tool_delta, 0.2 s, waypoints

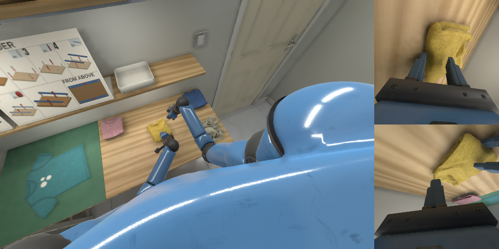R -132 754 489, -48 87 14, -27 0 -96, 0. L -171 824 369, -40 71 58, -41 -70 59, 45. Base. Camera 856, 0 87 49, 100 0 0

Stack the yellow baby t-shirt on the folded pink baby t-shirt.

R500500500 L501500501500500500496 B500500500
